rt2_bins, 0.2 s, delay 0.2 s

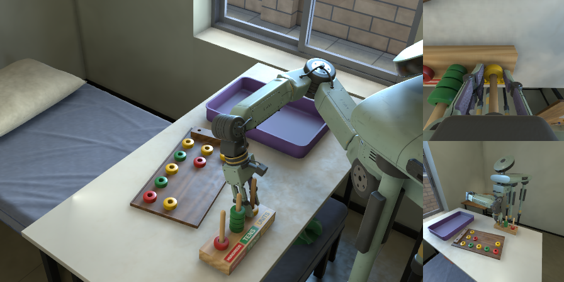R 422 255 66, -31 -14 -94, 40 -92 0, 39. Base. Camera -376 883 1065, 67 -42 -61, -51 -86 2

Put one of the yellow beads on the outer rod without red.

0 128 128 128 128 128 128 149 128 128 128
